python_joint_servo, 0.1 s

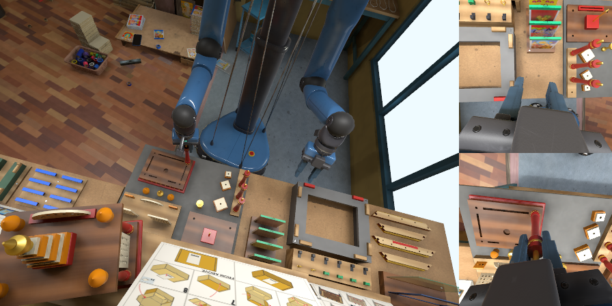R joints -12 26 70 0 -95 165, 581 -113 968, 0 0 -100, -45 90 0, 24. L joints 18 10 112 8 -98 -16, 540 338 1092, 42 0 -91, 0 -100 0, 39. Torso joints 845. Base. Camera 960 129 1822, -46 -8 -89, -40 91 13
right.servo_j([-0.202, 0.452, 1.214, 0.001, -1.663, 2.882])
right.gripper.move(0.024)
left.servo_j([0.322, 0.167, 1.962, 0.132, -1.714, -0.271])
left.gripper.move(0.039)
torso.move(0.845)
base.move(0.000, 0.000, 0.000)

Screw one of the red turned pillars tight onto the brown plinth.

right.gripper.move(0.034)
